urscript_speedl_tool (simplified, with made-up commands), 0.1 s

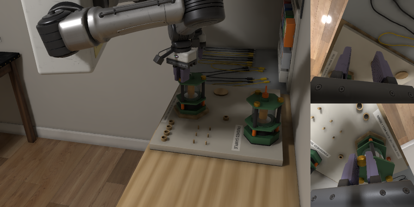R 66 519 1127, 0 100 0, -74 0 67, 17. L 142 574 1464, 0 100 0, 100 0 8, 42. Base. Camera 728, -3 48 88, 100 6 0

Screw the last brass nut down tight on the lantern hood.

right: speedl(in_tool([-0.098, 0.041, -0.017, 0.01, 0.00, -1.30]), a=5)
right: rq_move(225)
left: speedl(in_tool([0.000, 0.000, 0.000, 0.00, 0.00, 0.00]), a=5)
left: rq_move(141)
set_base([0.000, 0.000, 0.00])
